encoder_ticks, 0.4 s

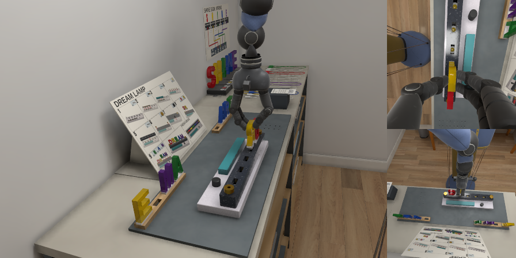R joints 126 17 -131 129 -48 9 -166, 566 -50 1021, 2 -1 -100, 100 -2 2, 10, tips 0 -16 176, 15 17 178, -15 17 178. Torso joints 753. Base. Camera 372 836 1392, 37 -84 -39, -92 -37 -9
3478,2244,556,3519,1500,2152,162,10,0,-16,176,15,17,178,-15,17,178,753,0,0,2048

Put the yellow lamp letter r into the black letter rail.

3463,2237,552,3517,1501,2130,169,0,0,2,167,15,1,172,-15,3,172,753,0,0,2048
